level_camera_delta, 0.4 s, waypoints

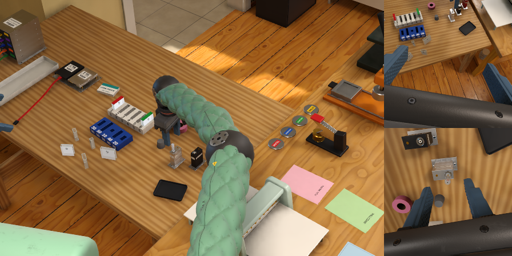R -139 1457 1531, 1 100 3, -55 3 -83, 46. L -575 1135 1315, 67 64 39, 38 15 -91, 110. Camera 1571, -3 68 73, 100 5 0

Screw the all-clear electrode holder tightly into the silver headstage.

R502437456515499502508 L500499499500500500500
